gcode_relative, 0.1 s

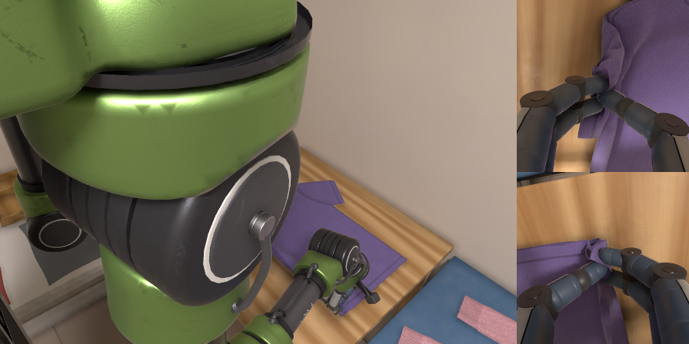R 488 -148 34, -2 0 -100, -100 7 2, 0, tips 0 -5 141, 12 5 144, -12 6 144. L 463 155 79, -2 0 -100, 100 9 -2, 0, tips 0 5 141, 12 -5 144, -12 -6 144. Base. Camera -9 -394 819, 53 57 -63, 76 -65 5

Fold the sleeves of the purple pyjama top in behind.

T1 G91 G1 X1.7 Y0.1 Z0.3 A0.1 B0.1 C0.0 S0.0
T2 G91 G1 X7.2 Y-0.1 Z-0.2 A-0.1 B0.3 C-0.2 S0.0
